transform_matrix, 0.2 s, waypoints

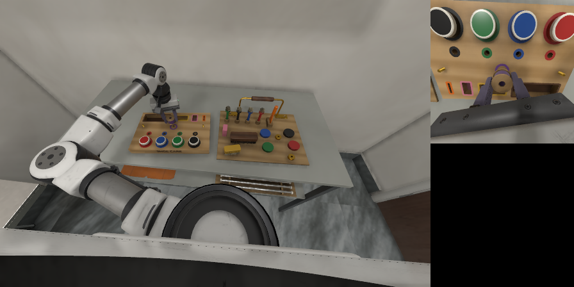R 707 250 90, -1 0 -100, -32 95 0, 39. Base. Head 4 56. Camera 241 5 596, 56 4 -83, 7 -100 0
matrix: -0.948 -0.319 -0.007 0.707 -0.319 0.948 -0.003 0.250 0.007 -0.001 -1.000 0.090; gripper: 0.039
base: 0.000 0.000 0.000
head: 0.068 0.977

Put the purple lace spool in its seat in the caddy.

matrix: -0.948 -0.320 -0.001 0.707 -0.320 0.948 -0.008 0.250 0.003 -0.007 -1.000 0.084; gripper: 0.035
